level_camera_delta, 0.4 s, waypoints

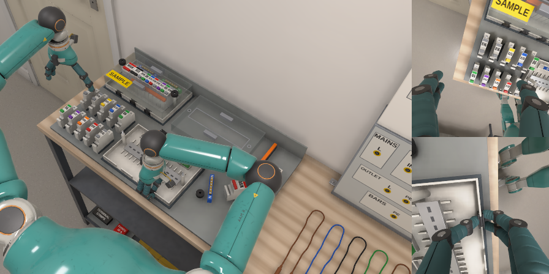R -105 1092 600, -7 100 -5, -63 -8 -77, 4, tips 0 -9 144, 12 11 146, -12 12 145. L -382 939 904, 0 100 0, 93 0 -36, 126, tips 0 75 145, 12 -74 147, -12 -74 147. Base. Camera 1126, 4 80 60, 100 -6 0

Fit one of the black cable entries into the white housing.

R500497500500500500496t500536473i500469482m500470482 L500500500 B500500500
